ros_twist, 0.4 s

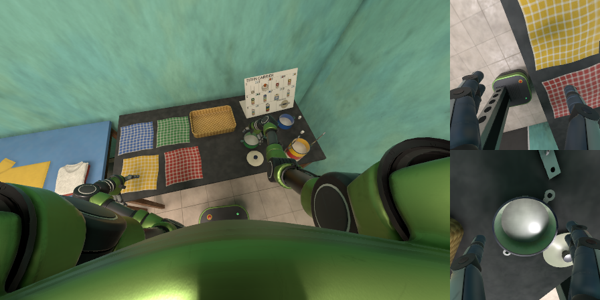R 620 -259 76, 0 0 -100, -71 -71 0, 126, tips 0 -75 145, 12 74 147, -12 74 146. L 298 471 204, 0 0 -100, 94 -35 0, 126, tips 0 75 145, 12 -74 147, -12 -74 147. Base. Camera 95 -6 1002, 43 -5 -90, -11 -99 0

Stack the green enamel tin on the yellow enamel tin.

right_twist: {linear: {x: -0.001, y: -0.001, z: -0.009}, angular: {x: 0.00, y: 0.00, z: 0.00}}
right_gripper: {position: 0.126}
right_thumb: {thumb_x: 0.000, thumb_y: 0.000, thumb_z: 0.000}
right_index: {index_x: 0.000, index_y: 0.000, index_z: 0.000}
right_middle: {middle_x: 0.000, middle_y: 0.000, middle_z: 0.000}
left_twist: {linear: {x: 0.000, y: 0.000, z: 0.000}, angular: {x: 0.00, y: 0.00, z: 0.00}}
left_gripper: {position: 0.126}
left_thumb: {thumb_x: 0.000, thumb_y: 0.000, thumb_z: 0.000}
left_index: {index_x: 0.000, index_y: 0.000, index_z: 0.000}
left_middle: {middle_x: 0.000, middle_y: 0.000, middle_z: 0.000}
cmd_vel: {linear: {x: 0.000, y: 0.000}, angular: {z: 0.000}}
